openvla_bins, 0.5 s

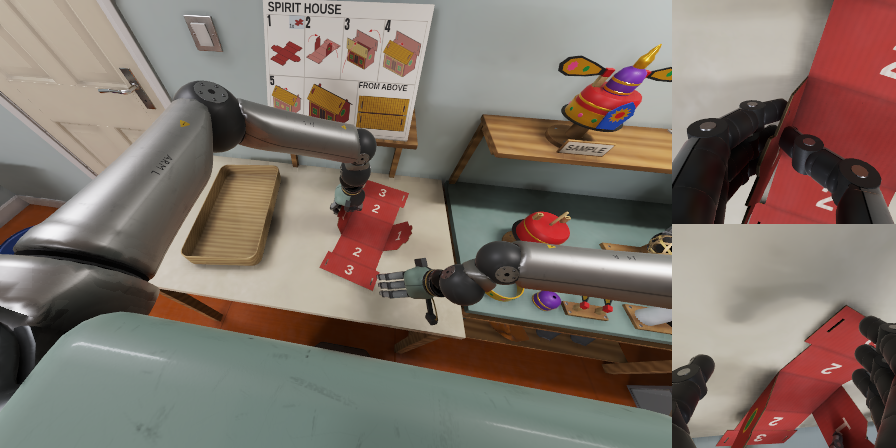R 192 165 652, -21 21 96, -96 13 -24, 111, tips 0 -65 145, 23 64 147, 0 63 146, -23 63 146. L 38 -53 778, -5 34 94, 97 23 -3, 0, tips 0 4 143, 23 -5 146, 0 -9 147, -23 -15 144. Base. Camera 702, 0 -57 -82

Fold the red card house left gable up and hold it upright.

100 146 144 132 141 115 225 128 128 128 128 128 128 128 128 128 128 128 128 128 124 147 85 109 127 1 128 129 129 128 128 128 128 128 127 128 128 128 128 128 128
